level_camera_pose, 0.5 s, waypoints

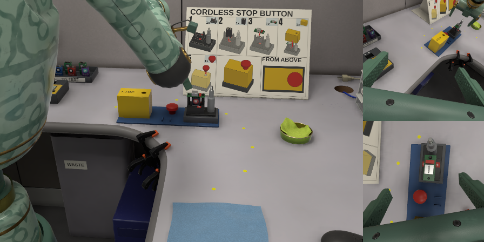R 5 483 1128, 39 91 13, 20 5 -98, 110. L -488 341 1083, 77 49 40, 48 -4 -88, 110. Base. Camera 625, 0 49 87, 100 0 0
R501621532539591513520505402110 L378585521577549540548496412110 B500500500

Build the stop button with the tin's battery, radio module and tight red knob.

R485620534535583544569509428110
